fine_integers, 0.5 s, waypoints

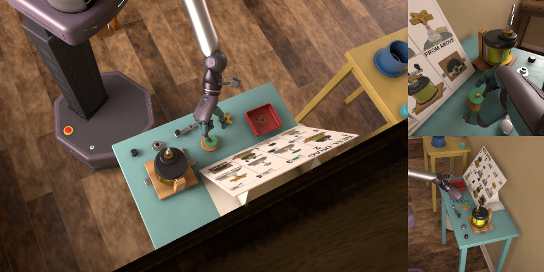R 601 4 866, 62 -10 -78, -17 -99 0, 36, tips 15 12 124, 15 82 125, 6 43 74, -10 41 66, -21 39 60. Base. Camera 686 -430 1891, -10 36 -93, 83 55 12
60137,442,86633,29031,-2459,10262,3579,1536,1173,12404,1501,8161,12516,598,4343,7425,-978,4058,6645,-2104,3871,6000,0,0,0

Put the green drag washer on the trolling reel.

59447,-1406,85704,28824,-2704,10556,3606,1543,1181,12406,1495,8197,12517,599,4383,7381,-981,4063,6642,-2082,3864,6008,16,6,1
